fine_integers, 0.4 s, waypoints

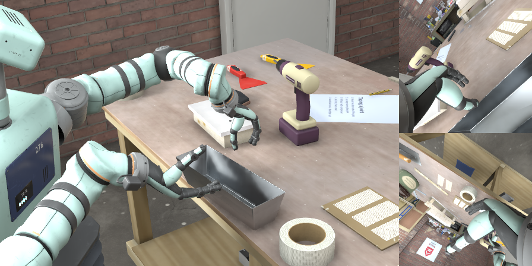R 516 -64 289, 84 47 27, 15 28 -95, 81, tips 13 -9 104, 18 87 105, 3 87 105. L 499 310 139, -7 -8 -99, -65 -76 11, 42, tips 13 -14 105, 17 -68 106, 3 -68 105. Camera 777 -922 823, -27 85 -46, 96 26 -7
51584,-6351,28875,-10875,7713,-7662,8060,1295,-851,10385,1771,8719,10486,319,8748,10500,49913,31008,13864,28515,-10508,-501,4197,1309,-1351,10467,1750,-6785,10559,336,-6830,10538

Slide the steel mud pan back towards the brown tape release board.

51539,-6363,28896,-10881,7702,-7660,8060,1295,-880,10438,1772,8739,10526,322,8789,10453,50110,29744,12694,28577,-10118,-578,4590,1307,-1011,10465,1798,-6873,10507,332,-6780,10533
